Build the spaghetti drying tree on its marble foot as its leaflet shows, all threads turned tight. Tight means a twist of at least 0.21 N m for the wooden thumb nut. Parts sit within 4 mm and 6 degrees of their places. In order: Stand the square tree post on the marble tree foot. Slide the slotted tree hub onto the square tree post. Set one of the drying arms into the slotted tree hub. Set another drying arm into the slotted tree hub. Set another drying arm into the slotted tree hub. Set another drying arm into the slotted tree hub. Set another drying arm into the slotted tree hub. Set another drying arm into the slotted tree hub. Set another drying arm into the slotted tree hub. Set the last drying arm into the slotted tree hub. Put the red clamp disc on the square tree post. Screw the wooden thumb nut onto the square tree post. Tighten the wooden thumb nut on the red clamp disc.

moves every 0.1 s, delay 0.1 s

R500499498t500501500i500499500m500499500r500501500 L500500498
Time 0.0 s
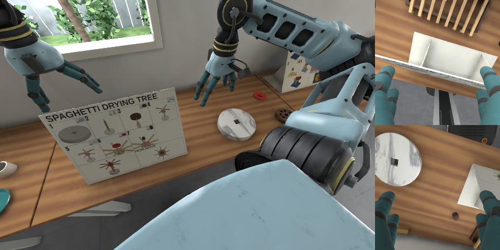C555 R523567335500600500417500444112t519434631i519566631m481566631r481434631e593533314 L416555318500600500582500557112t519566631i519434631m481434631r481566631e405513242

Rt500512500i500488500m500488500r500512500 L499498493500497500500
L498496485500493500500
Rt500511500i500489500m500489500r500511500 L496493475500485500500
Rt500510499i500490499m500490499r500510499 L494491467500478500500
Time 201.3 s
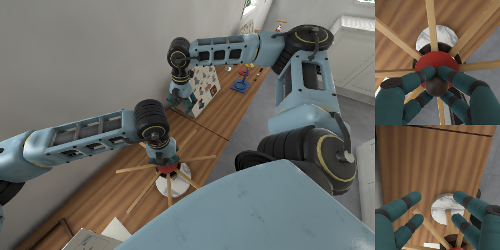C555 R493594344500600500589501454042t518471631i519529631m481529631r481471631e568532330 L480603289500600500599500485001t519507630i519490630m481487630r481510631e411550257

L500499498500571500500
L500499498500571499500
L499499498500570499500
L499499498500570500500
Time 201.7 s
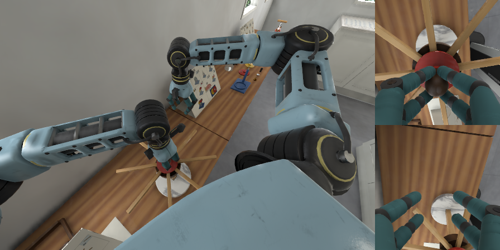C555 R493594344500600500589501454042t518471631i519529631m481529631r481471631e568532330 L480603288500600500554500416001t519507630i519490630m481487630r481510631e410549257

L499499499500570500500
L500499499500570500500
L500499499500571500500
L500499498500567500500
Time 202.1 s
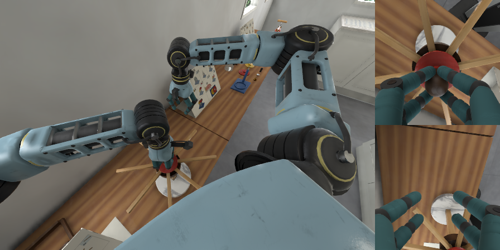C555 R493594344500600500589501454042t518471631i519529631m481529631r481471631e568532330 L480603289500600500474500403001t519507630i519490630m481487630r481510631e410548257

L500499498500547500500
L500499498500525500500
hold
Lt499497498i500508496m500509496r500489495
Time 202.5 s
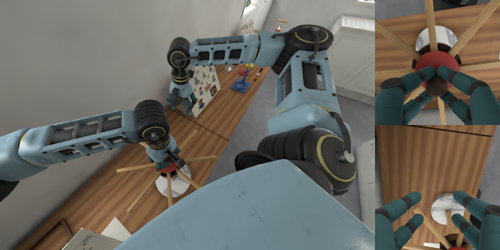C555 R493594344500600500589501454042t518471631i519529631m481529631r481471631e568532330 L480603289500600500429500429001t519507630i519490630m481487630r481510631e410547257

hold
Lm500509497
Lt499500500i500504498m500505498r500494497
L499498498t499507501i500497500m500498500r500503499
Lt499511501i500491501m500494500r500509500
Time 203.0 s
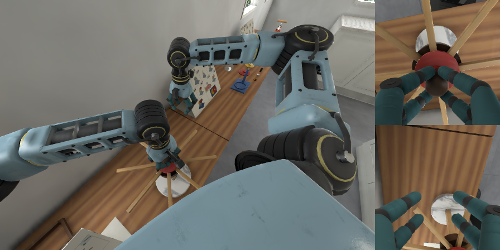C555 R493594344500600500589501454042t518471631i519529631m481529631r481471631e568532330 L480603288500600500429500430005t519509630i519489630m481487630r481511631e410547257

L499498498500497500500t499511501i500490501m500493501r500509500
L500499498500477500500t500508501i500491501m500493501r500509501
L500500499500455500500t500503501i500496501m500497501r500504501
L500500499500438500500i500499500r500501500
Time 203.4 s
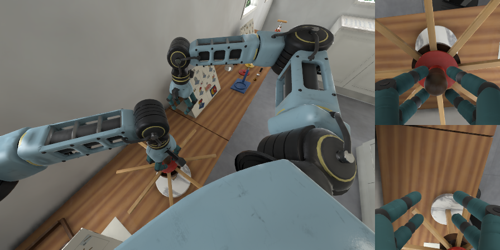C555 R493594344500600500589501454042t518471631i519529631m481529631r481471631e568532330 L480603289500600500446500416025t518521631i519479631m481480631r481520631e410547257

L500500499500432500500i500501500
L500499498500430500500
L499499498500429500500e499506499
L499499498501429500500
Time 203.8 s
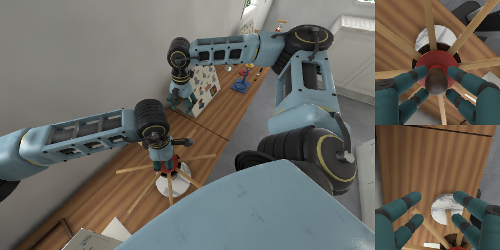C555 R493594344500600500589501454042t518471631i519529631m481529631r481471631e568532330 L480603289500600499525499403025t518520632i519480631m481480631r481520631e410548257

L499500498501430500500
L500500498501430500500
L500500499500430500500
L500499499500430500500
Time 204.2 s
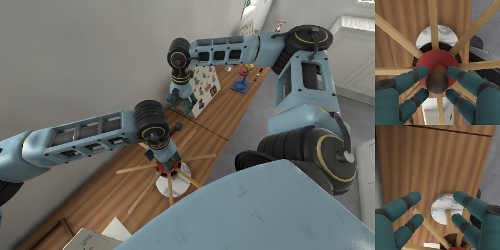C555 R493594344500600500589501454042t518471631i519529631m481529631r481471631e568532330 L480603289500600500589500454024t518520632i519480631m481480631r481520631e410550257

L500499499500430500500
L500499498500429500500
L500500498500429500500
L500500498500430500500
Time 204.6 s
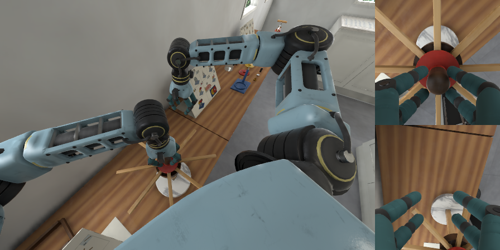C555 R493594344500600500589501454042t518471631i519529631m481529631r481471631e568532330 L480603289500600500593500536024t518520632i519480631m481480631r481520631e410551257

L500500498500430500500
L500500498500430500500
L500500499500430500500
L499499499500430501500e501507500
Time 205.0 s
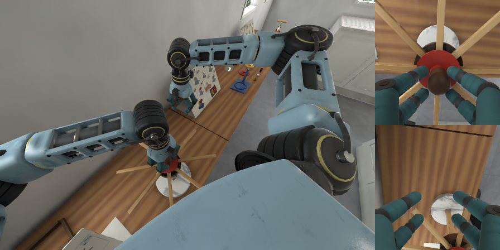C555 R493594344500600500589501454042t518471631i519529631m481529631r481471631e568532330 L480603288501600500536500593024t518520632i519480631m481480631r481520631e410552257

L499499499500429501500
L500499498500429500500
L500500498500429500500
L500500498500430500500
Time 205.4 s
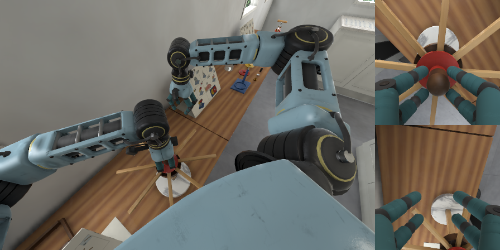C555 R493594344500600500589501454042t518471631i519529631m481529631r481471631e568532330 L480603288500600500454500589024t518520632i519480631m481480631r481520631e411554257

L499500499500430500500
L500500499500430500500
L500500499500434500500
L500499498500453500500
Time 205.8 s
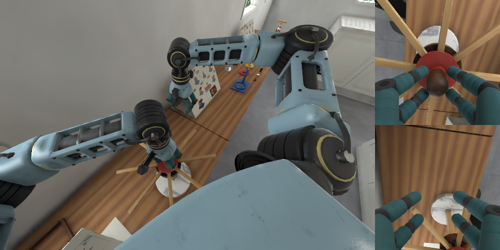C555 R493594344500600500589501454042t518471631i519529631m481529631r481471631e568532330 L480603289500600500403500526024t518520632i519480631m481480631r481520631e411556257

L500499498500475500500
hold
hold
hold
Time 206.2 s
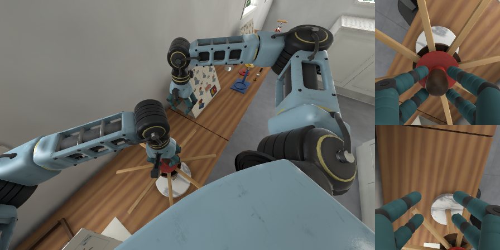C555 R493594344500600500589501454042t518471631i519529631m481529631r481471631e568532330 L480603289500600500400500504024t518520632i519480631m481480631r481520631e411556257

Lt500494500i500505500m500506500r500496500
L499500499
L499501499500501499500t500494499i500505500r500496500
Lt500494499i500505500m500506499r500496500
L500500498t500494500i500505500m500506500r500496500
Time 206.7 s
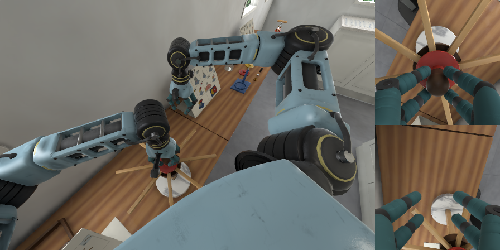C555 R493594344500600500589501454042t518471631i519529631m481529631r481471631e568532330 L480603289500600500400500505014t518514631i519484631m481485631r481516631e411556257

Li500505500m500501500r500496500
Lt500501500i500505500r500495500
L500499498500505500500t500497498i500504498m500506497r500496498
L499500498501524500500t500493496i500510495m500514494r500491496
